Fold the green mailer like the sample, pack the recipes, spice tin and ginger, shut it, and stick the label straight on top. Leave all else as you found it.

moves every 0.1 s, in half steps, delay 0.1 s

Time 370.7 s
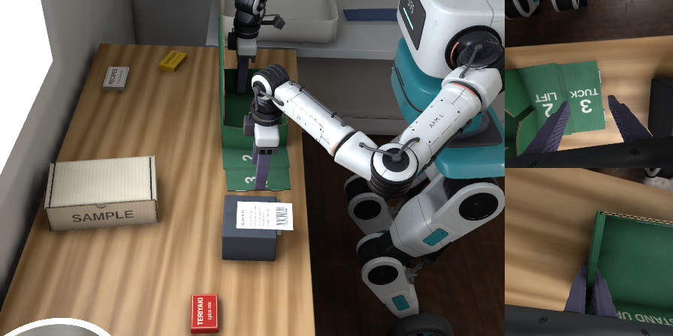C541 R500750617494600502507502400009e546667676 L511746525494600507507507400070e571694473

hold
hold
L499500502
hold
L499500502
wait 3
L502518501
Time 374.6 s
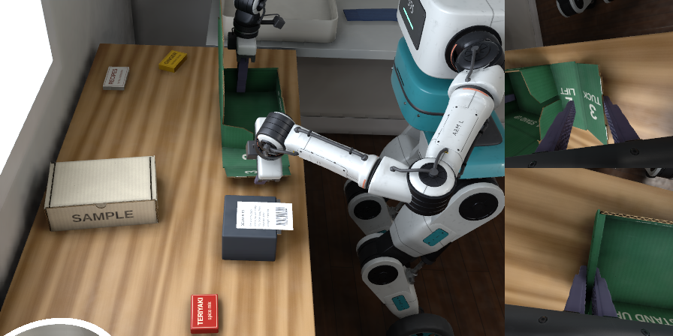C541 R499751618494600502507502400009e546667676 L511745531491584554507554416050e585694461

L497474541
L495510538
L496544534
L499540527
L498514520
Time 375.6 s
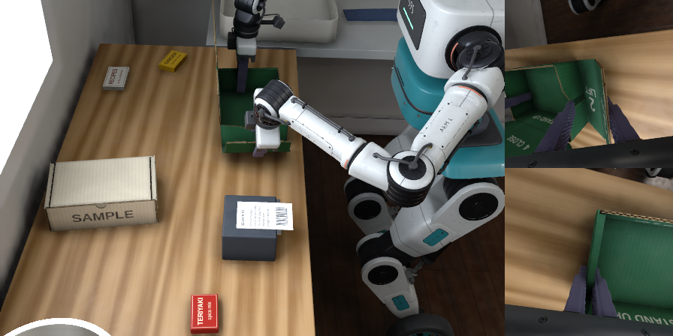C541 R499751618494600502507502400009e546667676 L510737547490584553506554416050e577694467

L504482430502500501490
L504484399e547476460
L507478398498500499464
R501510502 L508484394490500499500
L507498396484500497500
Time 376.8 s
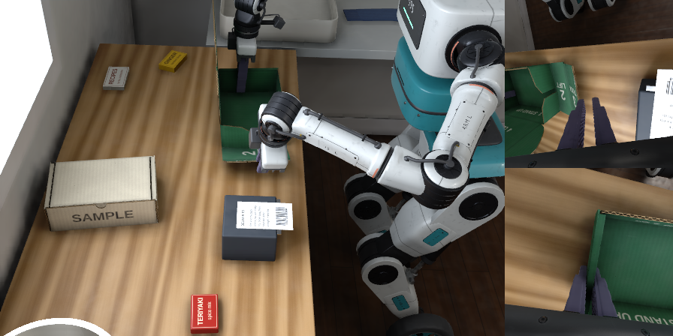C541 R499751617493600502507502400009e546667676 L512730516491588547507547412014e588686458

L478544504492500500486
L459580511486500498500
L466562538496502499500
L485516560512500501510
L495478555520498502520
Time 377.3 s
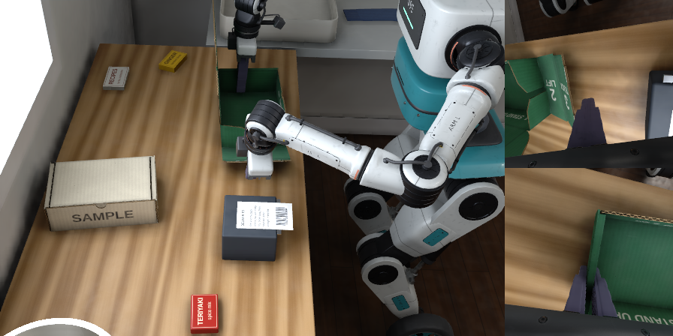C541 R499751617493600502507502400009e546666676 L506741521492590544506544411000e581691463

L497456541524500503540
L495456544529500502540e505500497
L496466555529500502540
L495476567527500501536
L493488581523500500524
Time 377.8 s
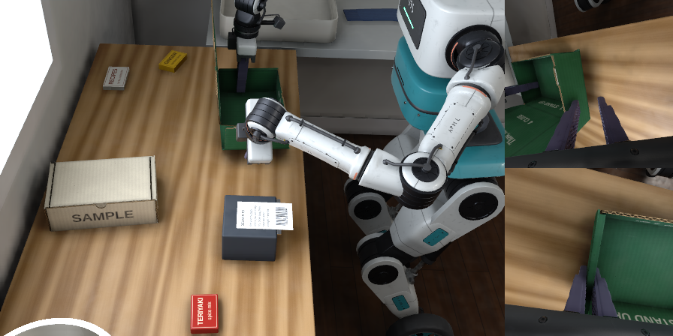C541 R499751617493600502507502400009e546666676 L505732535489576564506564424044e581692464

L492500591516500501500
L494506594508500500490
L494512577500500500500
L496512555
L498508529
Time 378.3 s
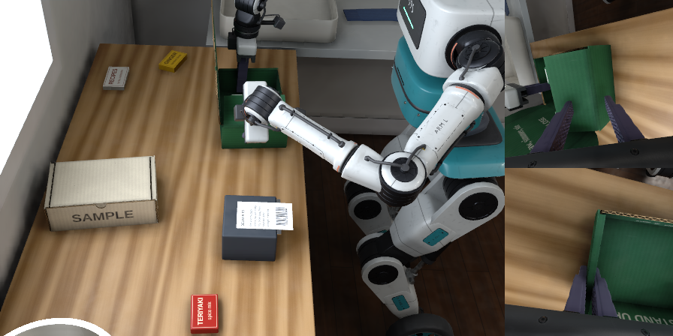C541 R499751617493600502507502400009e546666676 L504732558489570571505571430055e575698471

hold
hold
L498504499
hold
L498504499498500499500
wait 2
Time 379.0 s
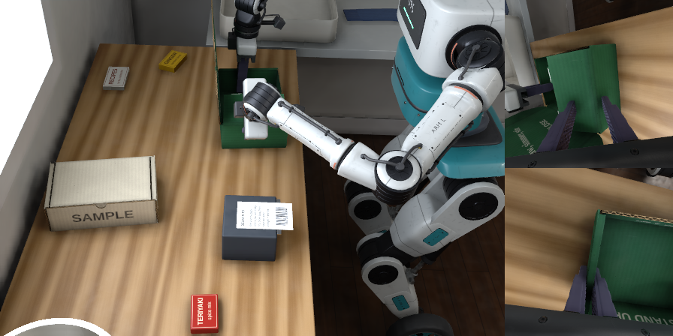C541 R499751617493600502507502400009e546666676 L504732560489570571505571430048e573699473

L500512508463502498505
L500520513429502494504e416432561
L499528512414500494500
L497536503414500496492
L497544495432500497500
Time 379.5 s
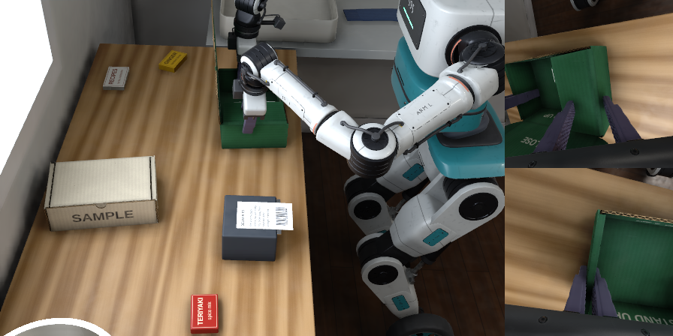C541 R499751617493600502507502400009e546667676 L504736562493593537506537407053e559688484

L498550493457498498490
L498558491479498500500
L498558491492500500479
L501538484
L500526485500500500490
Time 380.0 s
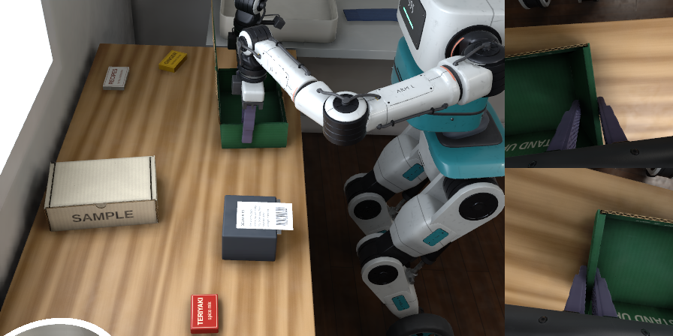C541 R499751618493600502507502400009e546667676 L504747560495600500507500400026e551685499

L501526484498500499490
L501526484496500499490
L501526484490500499500
R501510502507500498517 L501526482484500497500
L501532482
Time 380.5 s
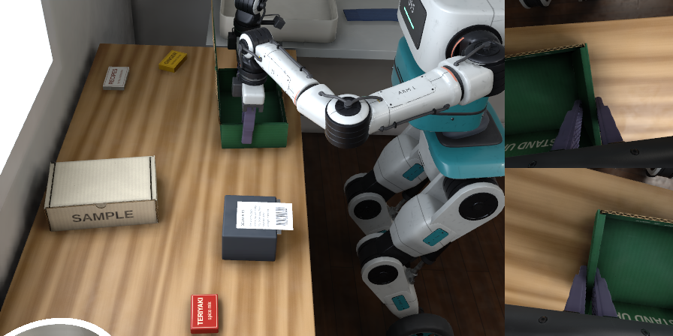C541 R499751618493600502507502400009e546667676 L504747559494600501507502400024e551686498

R501498502507500498521 L502538480486500498500
R501432498501500496500
R500364487494494500500e512436510
R516374459489458516491e521436523 L502538480
R536426425492422533484
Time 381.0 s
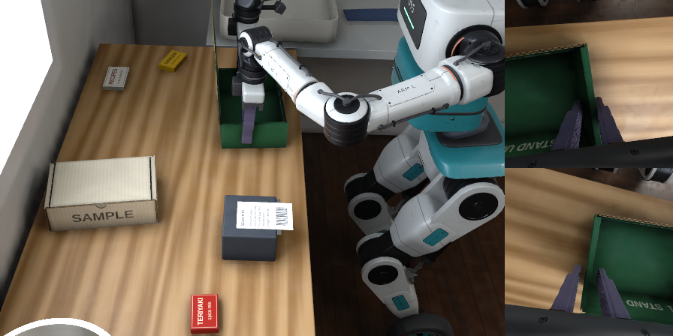C541 R500736617493600499509500400030e548660678 L504747560494600499507500400024e551685499

R541466402504412551500
R539486388513416564478
R540496378517422572500
R543500373518424576494
R544498371519424578500
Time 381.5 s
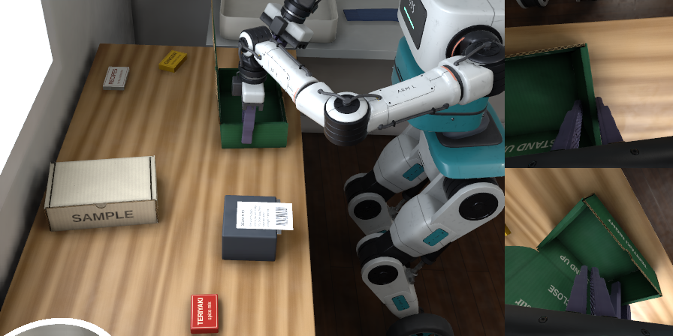C541 R511725591451586485569528434006e548652674 L504747560494600499507499400024e551685499

R540500376516428573500
R527516400510454545500
R512536429502484515500 L502540480
R501542461 L502542480
R496540484 L502546480
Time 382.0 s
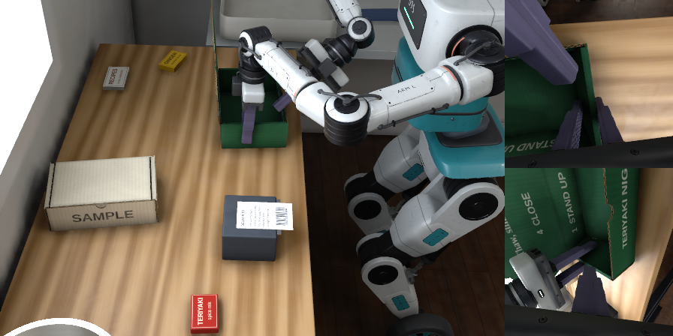C541 R521728562427557462567570475000e542656648 L504747560494600499507499400024e551685499

R495536496 L502550480
R494536498 L502552480
R496548499 L502554480
R495556503 L501556482
R495558503 L502556480
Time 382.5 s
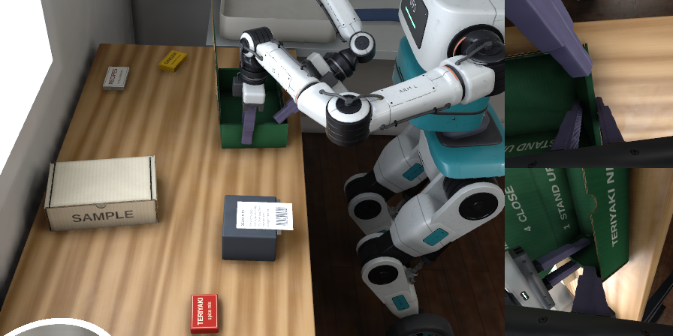C541 R521733560425553461564571472000e541661644 L504747559493600499507500400025e551686499

hold
hold
R494532505 L501530490493500494500
R494508507e502482515 L501510498497500495506
R493484517e504472528 L500504500493500496500
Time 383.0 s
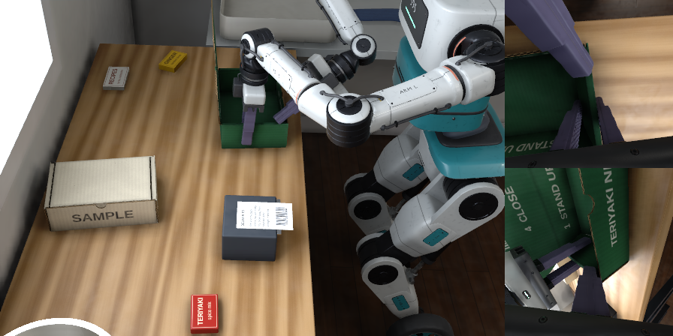C541 R521733560424552460564572472000e541662644 L504748560493600500507501400026e551686498

R492468527 L500502500487500496519
R496470520 L501502498485500496500
L501502498486500498500
L499512498488500499500
R498500501 L499520496490500499485
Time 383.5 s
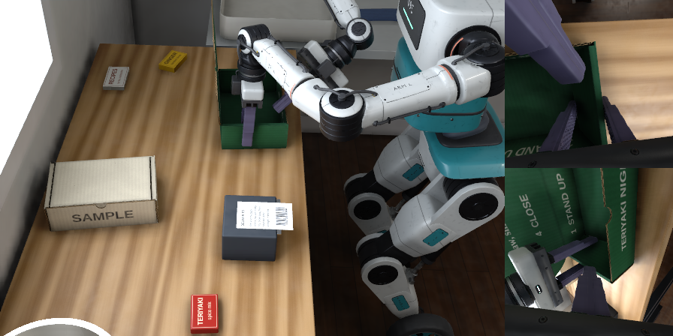C541 R521728564427557462567569474000e542656650 L504748560495600492507493401044e549685503

L500516492e499498502
L502508486498500499460
L500504485500500500460
L503508484
hold
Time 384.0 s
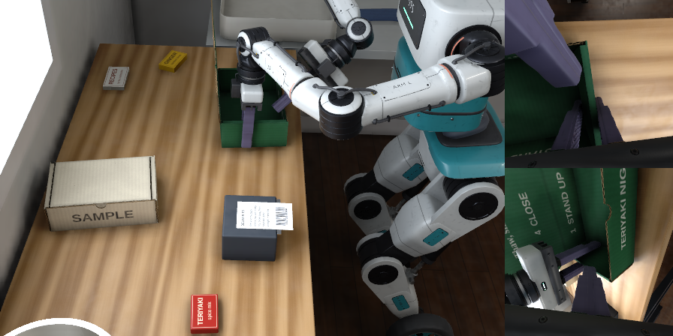C541 R521728564427557462567569474000e542655651 L504750558495599490507491401020e549685503

R500502500
L499504496500500500500
L501502498506500502500
L501502496502500501500
hold
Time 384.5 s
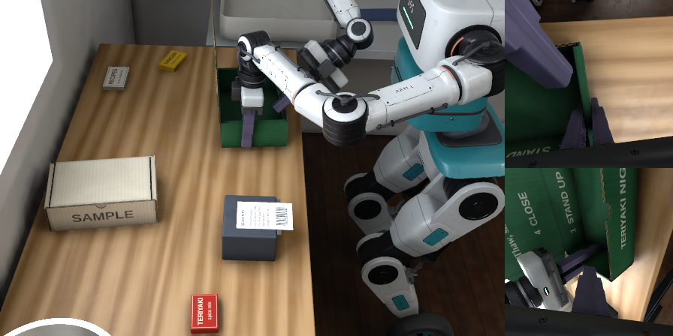C541 R521728564427557462567569474000e542655651 L504750558495600497507497400009e551686499

hold
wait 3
R502500501
hold
hold
hold
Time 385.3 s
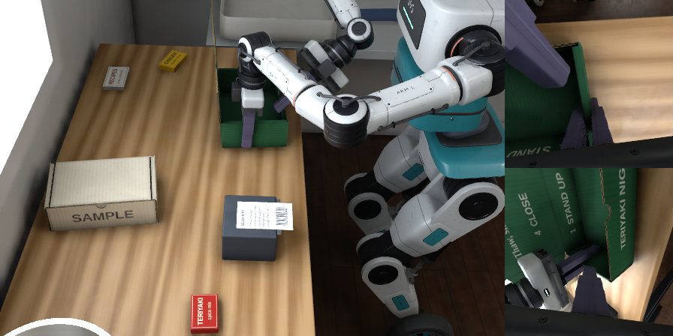C541 R521728564427557462567569474000e542655650 L504750557495600497507497400009e551686498

R499508489 L501510498
R500518479 L501514498
R499526481 L501516496
R500530492 L499518496
R499532498 L499520496
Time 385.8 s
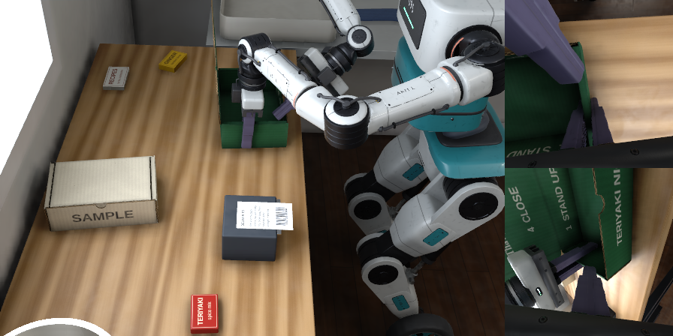C541 R521732561427557462567569474000e541658647 L504750558495600498507498400009e551686498

R500540500 L501524496
R500550500 L501526496
R500556500 L501526496
R499556502
hold
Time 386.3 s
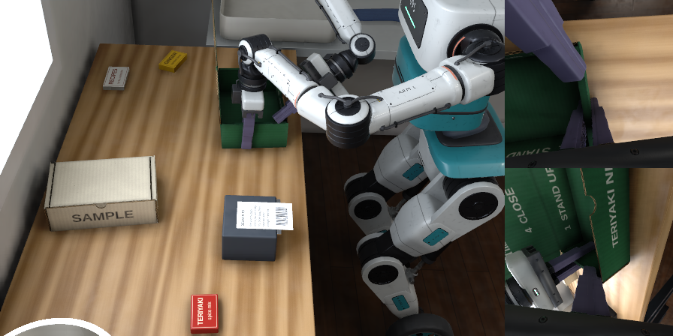C541 R521733560424552461563572471000e541662645 L504751558494600498507498400009e551687499

hold
R499534502 L499516498500500500500
R499512504 L499508498504500499500
R497482518 L499504498
R490456541504506487510 L499502498
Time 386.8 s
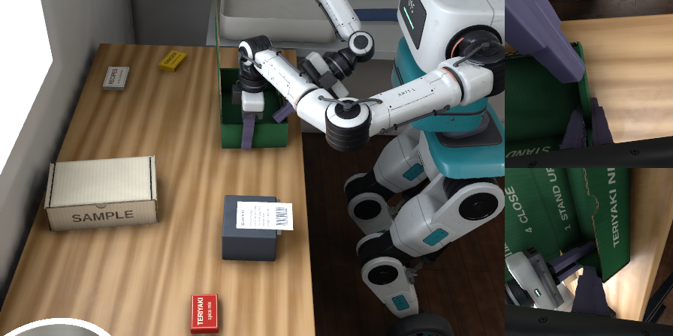C541 R521732561426555461566570473000e541661645 L504751558494600500507500400009e552687497

R469450577492534469500
R454468609485566446518
R447478624482580434500e523488594
R451480625480582432509 L500498500
R455480625480582434500 L500484500
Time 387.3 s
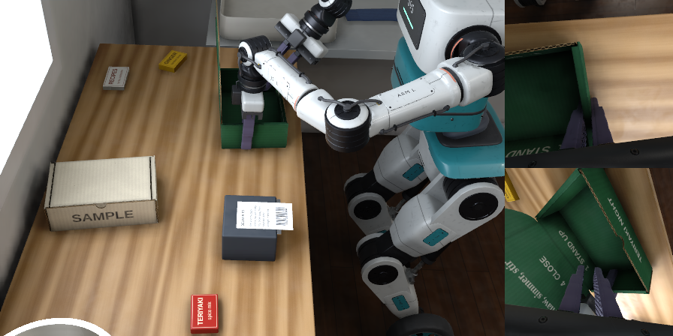C541 R511723586442581487566536434026e546651666 L504751557494600500507500400009e552687497

R459478621482582434509 L500468500
R460476617482582432500 L499460502
R464476604481576436500 L500462500
R480486563488548461500 L500476500
R494496521
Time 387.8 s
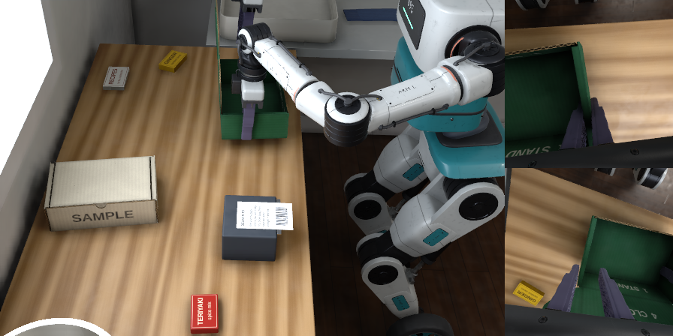C541 R499716617494600494510495401036e550654680 L504743557495600499507500400009e551684497

R499500502502502501500
R500502500
B500500501
B505500510
B513500527
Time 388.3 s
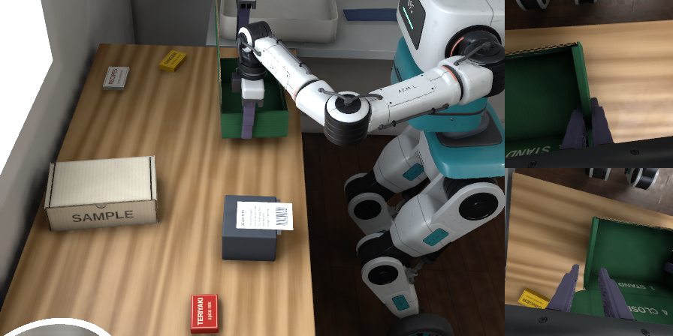C541 R499716618495600494508495400036e550654680 L504742557495600499508499400009e551683497

R497502497 B522501544
R495502494 L497502497 B528502555
B530502560
L501500498 B528501556
B522501546
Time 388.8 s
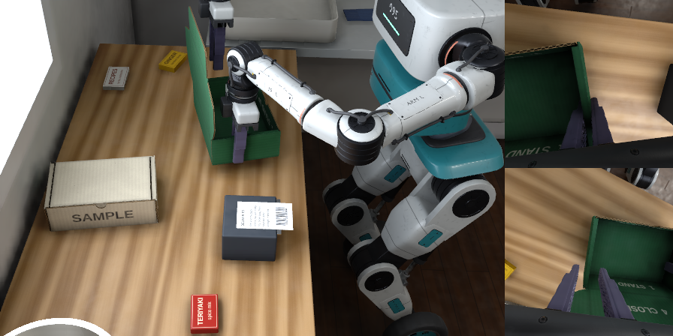C541 R482716590496600494526495404036e524654663 L498743531495600498526500403009e555683483

B514501530
R503500503 L501498502
R503500505 L501498504
hold
hold
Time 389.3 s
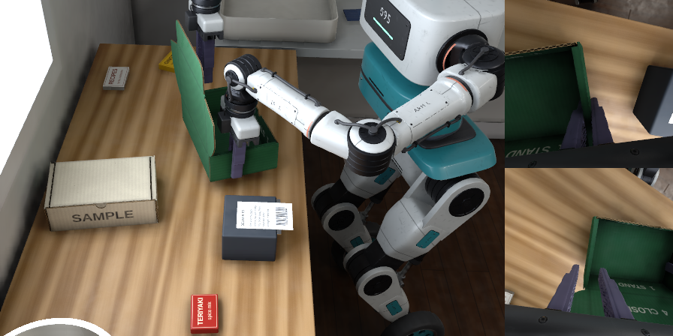C541 R478716579497600494533495406036e510654652 L498742522495600498533500406009e559684476

hold
hold
hold
L471502477502504501500
L446508455502506501500
L457528462
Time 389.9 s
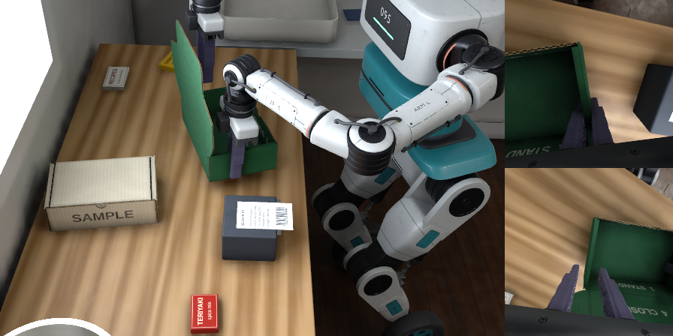C541 R478716579497600493533495406036e511654652 L495743520495600498531500405009e559683477

L478546481
L492542493
L498522499499502502517
L499508502
hold
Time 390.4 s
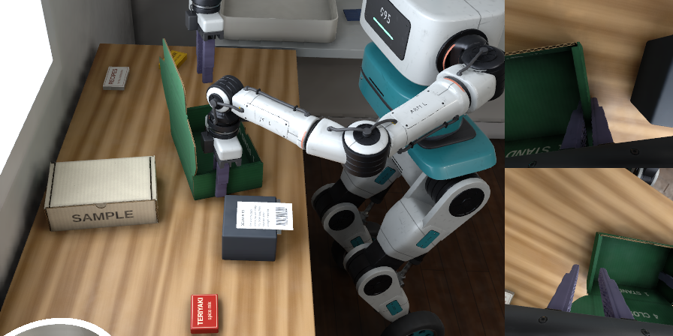C541 R478716579497600493533495406036e511654652 L489751515495600498530500405009e558687479

hold
hold
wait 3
L501500498
hold
hold
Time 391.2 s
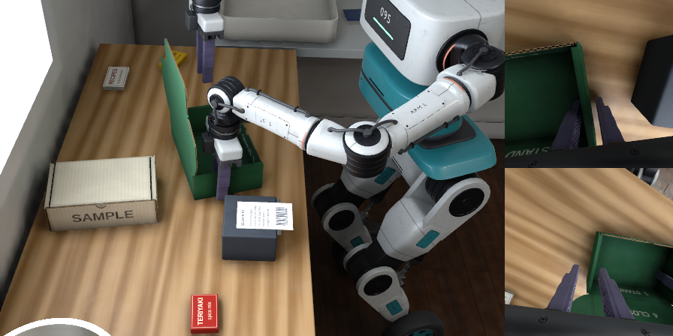C541 R478716579497600493533495406036e511654652 L489751514495600498529500404026e558687478

hold
R458488531500506508513 L500460500500500500505
R415478563499512516526 L499420498500500500510
R400472577498514520500 L498402499e492446498
R402476573498512520539 L500412492500502500510e497450495
R405486570498512520500 L508440450498504506500
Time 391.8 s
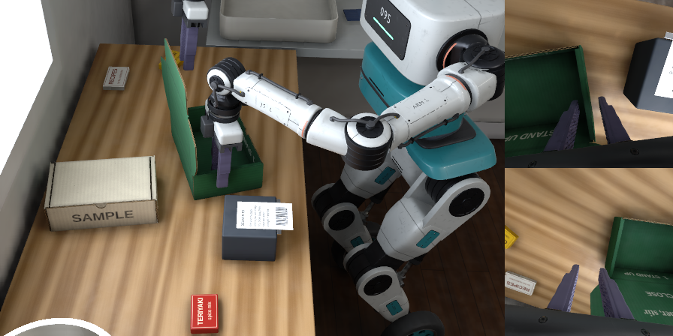C541 R463712590487599493527497404036e512654658 L489738514494600499529500404036e557680478

R407500569498514520536 L517472407499506512510
R410520566500514521500 L521486385497508516500
R415536563500514521513 L521488383497508516510
R420554562499512518500 L521486385497508516500
R423566559499512518513 L521486385497508516509
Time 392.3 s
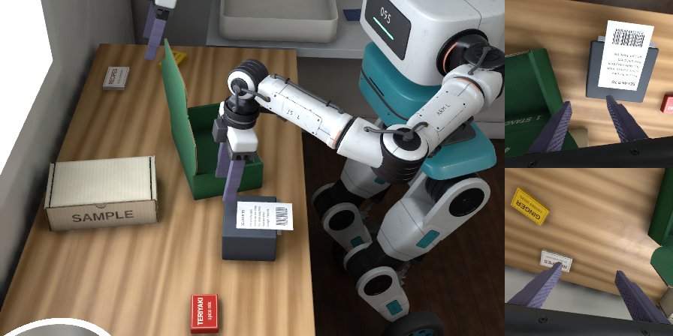C541 R438714608468595495515500401101e513657664 L493728491483598497524501403065e572677462

R424572555500514521500 L521486385497508516500e576494453
R424574555498514520512 L521486385497508516510e576490460
R425574557498512520500 L521484385496508515500
R431568553498512520500 L518488387496506515509
R458542529 L505500397497506516500
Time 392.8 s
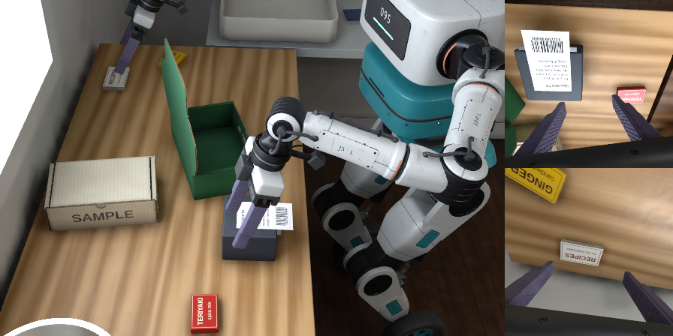C541 R417734625452588499503500400127e513668666 L499724459468595497515502401084e593676450

R485514508501502504500 L489514409497508518510
L468534424495508517500
L449550439496508515509
L432564453497508516500
L428566460497506516500
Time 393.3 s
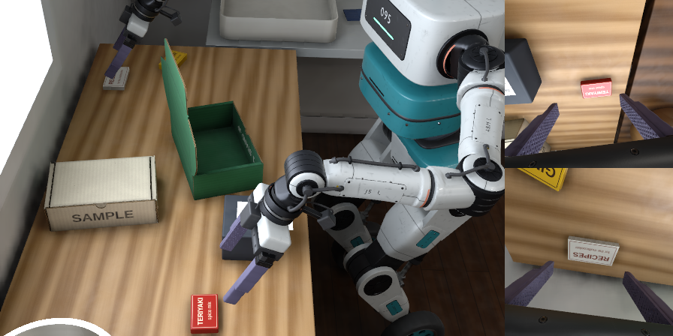C541 R412739629447585500500500400127e512671665 L494730436454589497508501400112e599680448

L455544476497502510500
L483516495
hold
hold
hold
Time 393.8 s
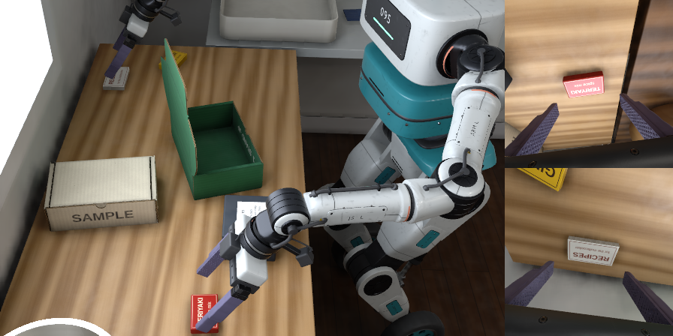C541 R412739629447585500500500400127e512671665 L484739430447585498505500400112e592685451

L500500500
R501516498 L500516500500500500494
R501544498 L500544500
R500558500500500500487 L499558502500500500482e501512502
R499548502 L500546500e501510502
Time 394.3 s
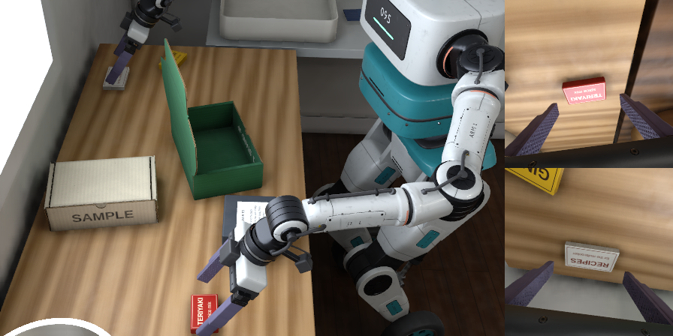C541 R412745628447585500500500400127e512673664 L484745430448585498505500400112e592687451

R499526502 L501524498
R500510500 L500510500
hold
L500500500
R500500500500500500480 L500500500500500500480
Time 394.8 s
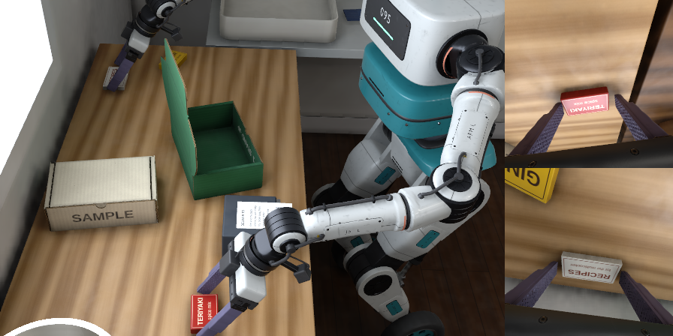C541 R412750629447585500500500400114e512677663 L484750430447585497505500400094e592688452

hold
hold
hold
R500478500 L500478500
R500438500 L500440500
R502430501e501464511 L502432501
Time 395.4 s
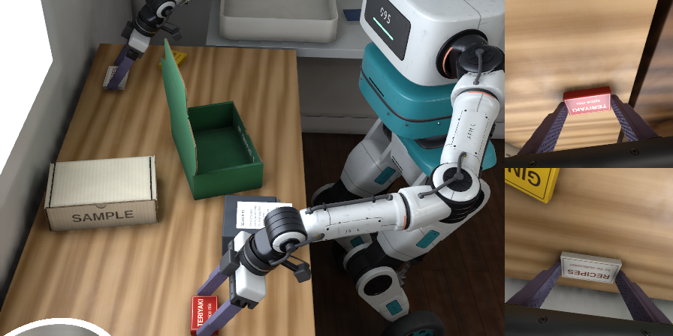C541 R411749629447585500500500400099e512676664 L484749430447585497505500400079e592688452

R502464501e501478504 L502462501
hold
R498502499
R500498500
R525486493500498500500 L504484522499498502500
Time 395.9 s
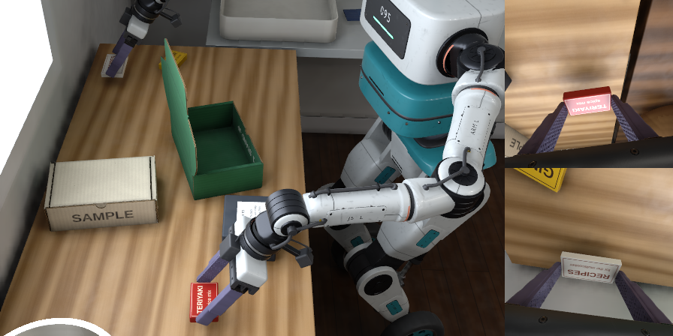C541 R412740629447585500500500400099e512671665 L484740430447585497505500400079e593684451

R566470480500494500500 L512460560500494500500
R597456468500492500500 L522442588500492500500
R607454462498490499500 L524434597500492500500
R603462453499490498500 L522438596502490499500
R598472441501490498500 L522444596502490499500
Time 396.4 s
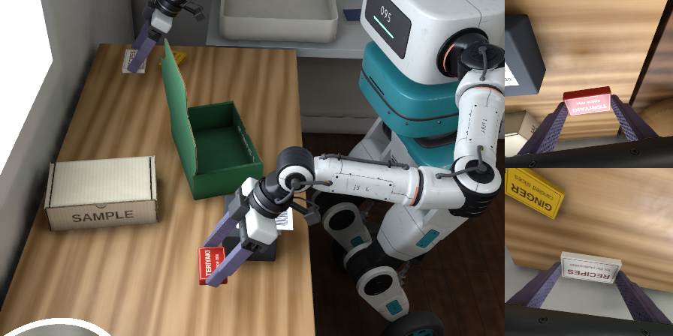C541 R430731622446584497506500400099e518666677 L488729447447584494511499401079e598681449

R593480425501490498500e502480499 L522454598500492500500
R584488412501490498500 L522470596500492500500e487488502
R580496403501490498500 L523484594502490499500
R577500400501490498500 L523500594502492499500
R571502398498490499500 L520514595501492498500
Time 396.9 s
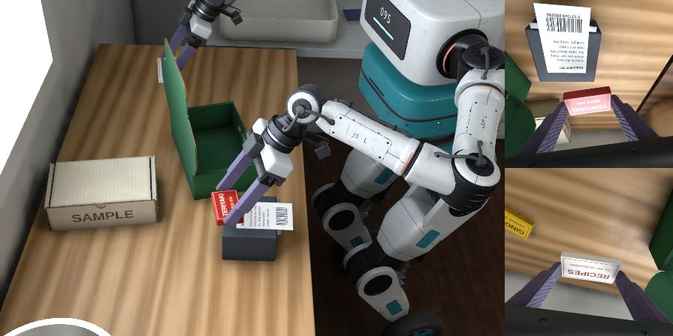C541 R454726601447585493515500401099e518661676 L494718473448585489520500402079e596678449

R562500395498490499500 L521520593500492500500
R548500391500490500500 L523522594500492500500
R533500387500490500500 L523524592502492501500e451506525
R519500383498490499500 L516518573502494499500e458506523
R512502381498490499500 L508508538e477506514
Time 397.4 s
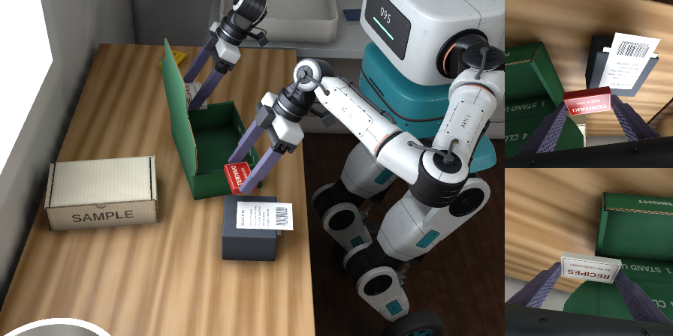C541 R469727572448585488523501403099e510660655 L500723499449584485528500404079e584680454

R504516399500490500500 Le495498503
R501550438 L501500498500500500500
R501578475
R499594496
R499584502
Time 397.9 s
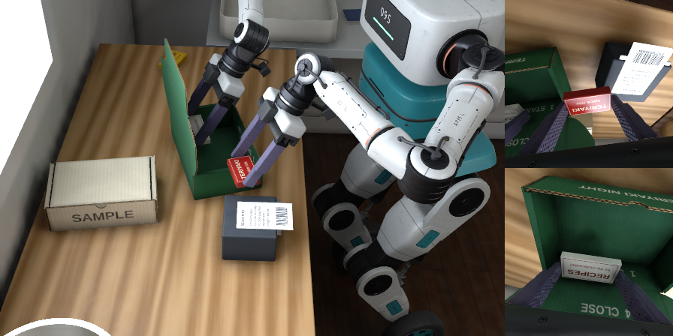C541 R471737550450585485529501404099e508665634 L501724504449585484529500404079e581681456

R499554502 L500500500
R499526502500500500510
R500508500500500500508
hold
hold
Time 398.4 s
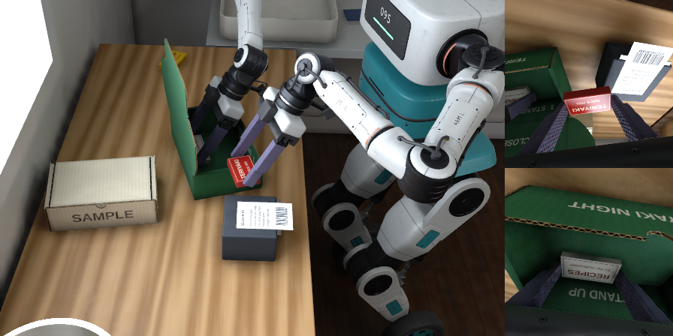C541 R471749551449585485529500404106e507672633 L501724504449585484529500404079e581680456

hold
hold
hold
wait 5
R499458502
R499416502500500500503
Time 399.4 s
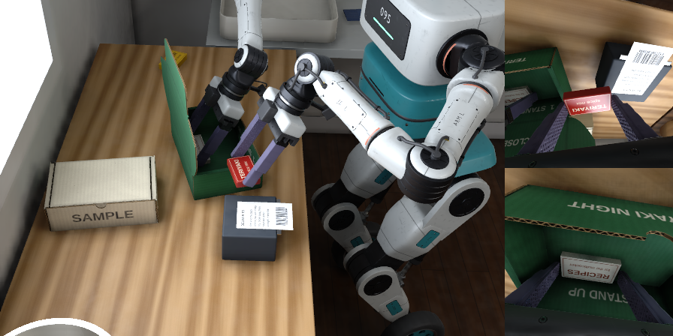C541 R471749551450585485529500404107e507672633 L501724504449585485529500404079e581681456

R500400500
R500410508501502498500
R489446551500510494500
R478484596498518491504 L498500508
R474502619499522489500 L488502542
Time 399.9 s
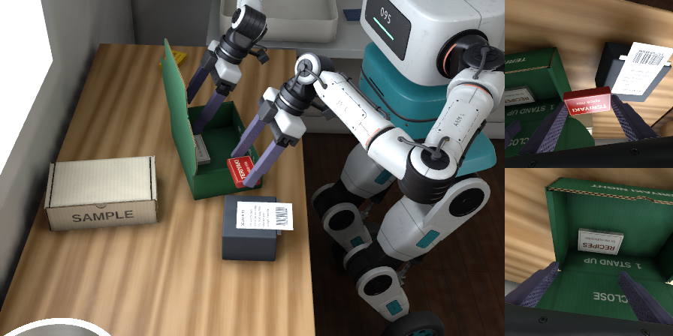C541 R469728558451586487525499403111e508661639 L501724504449585485529500404079e581681456

R473504621500522487500 L477506579
R476504620500522487500e520496583 L471506594
R476504620501522488500 L473506594
R476504618501522488500 L475510586
R475510616501522488503 L478522575
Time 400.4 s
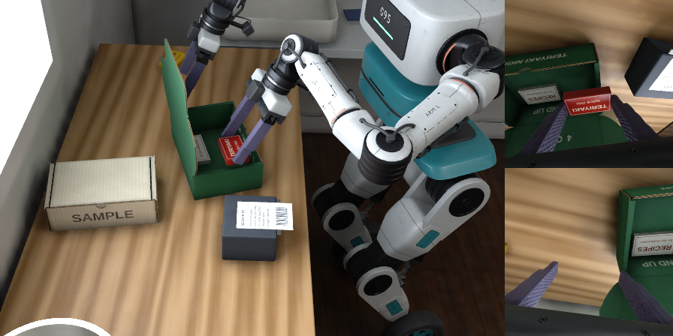C541 R462729591459591495504497400111e512661663 L495726525450585484530500404079e565682469

R475514616501522488500 L487548546
R477518614500522487504 L495574517e499532510
R478520612499522489500 L499586502e511536497
R476522612501522490500 L501582498
R476524612501520488500 L501560498
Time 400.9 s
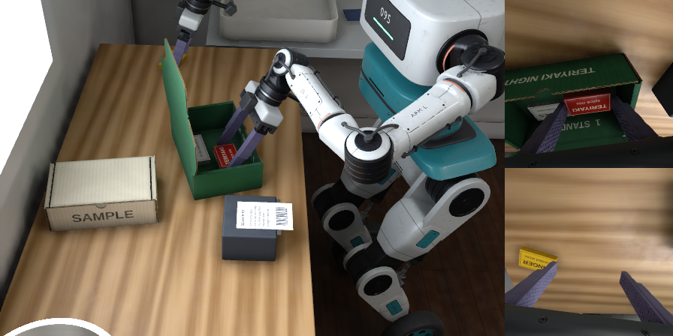C541 R456733623469595502483497402115e520664680 L492743533449585484529500404079e560689477

R478526612501520488500 L500534500500500500510
R478524612501522490500 L500514500500500500508
R479522602501520490500e511504514
R488514563500512494500
R496504522
